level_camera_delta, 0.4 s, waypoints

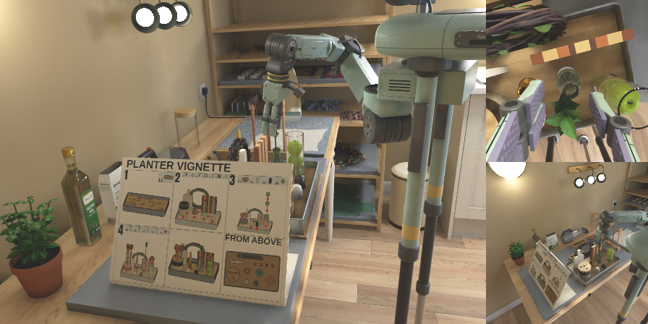R 69 371 1224, -12 99 12, 51 -4 86, 47. Base. Camera 625, -3 37 93, 100 7 0

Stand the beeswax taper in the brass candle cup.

R500444501 B500500500
